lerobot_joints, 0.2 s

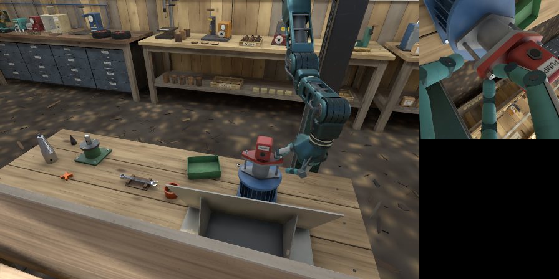R joints -107 40 51 -2 -94 142, 16 426 205, 57 -39 -72, 59 -41 69, 35, tips 0 -46 152, 13 8 153, -14 8 153. Torso joints 834. Base. Camera 50 1076 692, 27 -78 -56, -95 -32 -1
{"j1.pos": -107.4, "j2.pos": 40.4, "j3.pos": 50.8, "j4.pos": -2.2, "j5.pos": -93.9, "j6.pos": 142.1, "grip.pos": 24, "thumb_x.pos": 0.0, "thumb_y.pos": -46.2, "thumb_z.pos": 152.2, "index_x.pos": 13.3, "index_y.pos": 7.7, "index_z.pos": 152.7, "middle_x.pos": -13.6, "middle_y.pos": 7.8, "middle_z.pos": 153.1, "t1.pos": 833.9, "forward.pos": 0.0, "left.pos": 0.0, "turn_left.pos": 0.0}

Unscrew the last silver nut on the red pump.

{"j1.pos": -110.6, "j2.pos": 33.6, "j3.pos": 63.1, "j4.pos": -3.4, "j5.pos": -99.0, "j6.pos": 125.5, "grip.pos": 21, "thumb_x.pos": 0.0, "thumb_y.pos": -46.0, "thumb_z.pos": 152.2, "index_x.pos": 10.3, "index_y.pos": 5.7, "index_z.pos": 152.6, "middle_x.pos": -9.6, "middle_y.pos": 5.8, "middle_z.pos": 151.1, "t1.pos": 833.9, "forward.pos": 0.2, "left.pos": 0.0, "turn_left.pos": 0.0}
